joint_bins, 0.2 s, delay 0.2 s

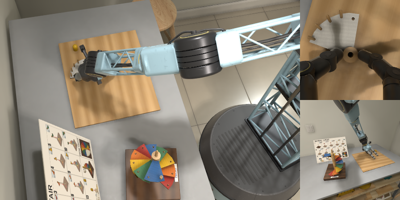R joints 8 89 -39 67 28 24 145, 732 -509 36, -2 -47 -88, -100 -1 3, 26, tips 0 -25 176, 30 122 160, 0 24 178, -30 124 158. Torso joints 776. Camera 987 344 1433, -27 -39 -88, -88 47 6

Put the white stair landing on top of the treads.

126 117 130 140 127 124 120 15 128 128 128 128 125 131 128 128 128 128 124 131 128
